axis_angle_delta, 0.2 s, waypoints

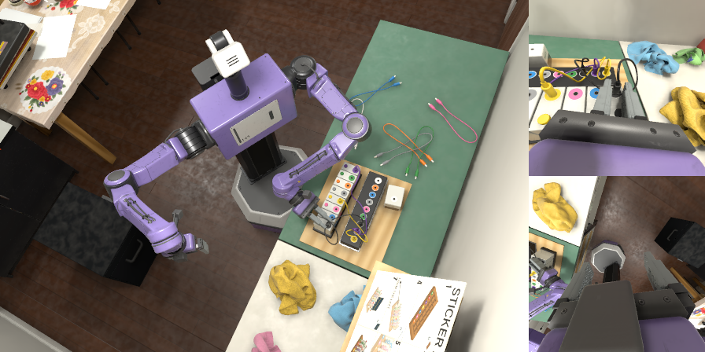R 441 -419 1209, 0 0 -100, -36 -93 0, 94. L 532 21 946, 87 29 -40, 31 -95 -1, 22. Base. Camera 901 -167 2490, -39 6 -92, 51 84 -17

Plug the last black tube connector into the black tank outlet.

right position: 0.0 0.0 0.0
left position: 0.1 0.1 0.2; rotation: 0.30 -0.95 0.02 0.2
